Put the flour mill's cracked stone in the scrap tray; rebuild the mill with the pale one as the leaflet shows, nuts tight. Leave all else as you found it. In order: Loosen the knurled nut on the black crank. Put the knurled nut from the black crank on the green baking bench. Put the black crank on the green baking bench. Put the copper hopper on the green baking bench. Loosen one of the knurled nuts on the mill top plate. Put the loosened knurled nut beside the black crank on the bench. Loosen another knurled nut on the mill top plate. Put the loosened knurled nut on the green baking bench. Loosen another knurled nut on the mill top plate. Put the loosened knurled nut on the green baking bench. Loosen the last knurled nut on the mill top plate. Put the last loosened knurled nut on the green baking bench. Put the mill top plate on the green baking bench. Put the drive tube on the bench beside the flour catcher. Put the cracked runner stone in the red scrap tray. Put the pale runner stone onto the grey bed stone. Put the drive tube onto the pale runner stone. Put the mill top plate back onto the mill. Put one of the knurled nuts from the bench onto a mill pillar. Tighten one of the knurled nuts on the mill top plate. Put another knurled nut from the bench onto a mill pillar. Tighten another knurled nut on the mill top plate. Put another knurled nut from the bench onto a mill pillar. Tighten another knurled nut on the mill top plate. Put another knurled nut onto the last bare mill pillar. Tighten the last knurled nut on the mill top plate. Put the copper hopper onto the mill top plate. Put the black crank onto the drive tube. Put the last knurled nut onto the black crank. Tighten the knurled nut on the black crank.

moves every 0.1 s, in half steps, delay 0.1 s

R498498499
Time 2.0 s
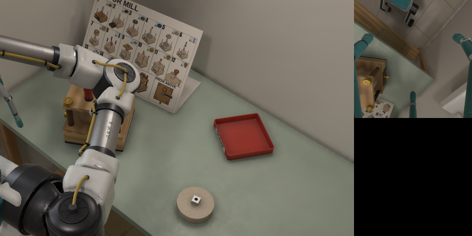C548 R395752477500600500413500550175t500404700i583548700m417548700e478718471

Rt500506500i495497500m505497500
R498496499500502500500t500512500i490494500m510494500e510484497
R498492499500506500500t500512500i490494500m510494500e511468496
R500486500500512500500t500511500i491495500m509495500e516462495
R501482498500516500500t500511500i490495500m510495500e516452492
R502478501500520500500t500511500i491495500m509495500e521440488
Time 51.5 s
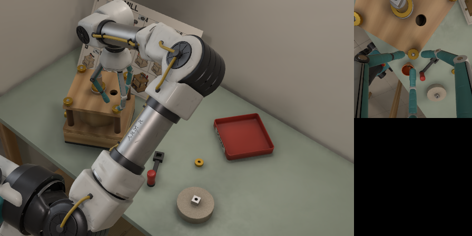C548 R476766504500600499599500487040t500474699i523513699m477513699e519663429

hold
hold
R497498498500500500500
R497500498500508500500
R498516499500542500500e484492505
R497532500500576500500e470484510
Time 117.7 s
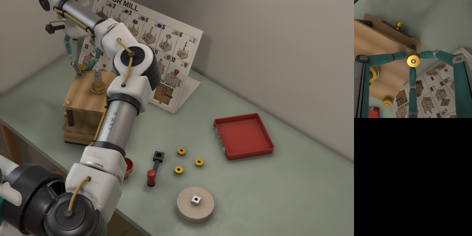C548 R445774546500600500528500596034t500476699i520512699m479512699e491701466

R498498499500650500500e487478498
R498498499500642500500t500501500i498499500m502499500
R498498499500602500500t500504500i496498500m504498500
R497496498500546500500
R497498498500470500500t500503500i496498500m504498500
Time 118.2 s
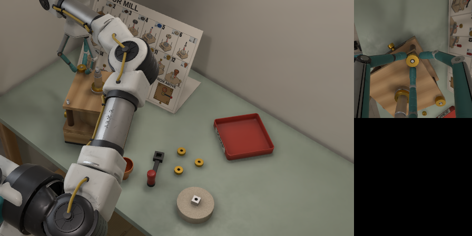C548 R445774546500600499595500531029t500479699i518510699m482510699e489696465

R497498498500408500500t500501500i498499500m502499500e502516504
R498500499500368500500t500505498i492495497m507496497
R500498497502354501500t500509497i488492495m512493495
R498498499502352501500t500510497i487491495m513493495e506522505
R500496497500352500500t500510497i486490494m514493495
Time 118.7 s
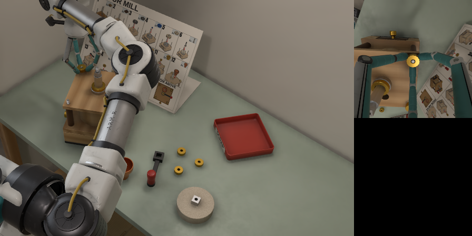C548 R444774546500600500548500587023t500482698i515510699m485508698e490699466

R497496498501350498500t500511497i485489494m514493495
R498498496501350498500e502524507
R500496497500350500500t500510497m515493495
R500496497500350500500e498518506
R500496497500350500500
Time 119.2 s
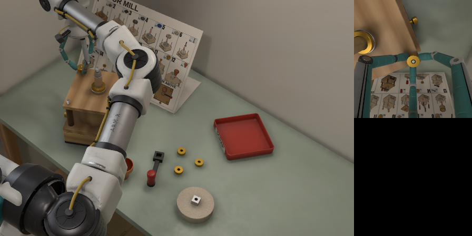C548 R444774546500600500443500582022t500483698i515510699m485509698e492703466

R500496497500350500500
R500498497500350500500e498516503
R500498497501350498500
R500496497501350498500
R500496497501352498500e498514503
